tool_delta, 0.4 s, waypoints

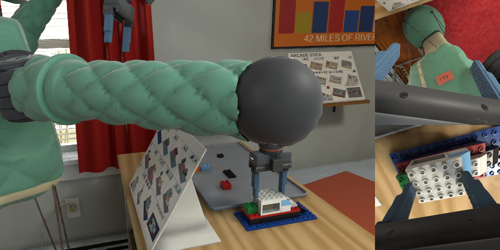R 228 447 892, 0 100 0, 97 0 26, 72. L -202 27 994, -9 97 -24, -21 -26 -94, 110. Base. Camera 1336, 0 27 96, 100 2 0

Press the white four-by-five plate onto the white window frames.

R500498499500500500490 L497501499500500500500 B500500500
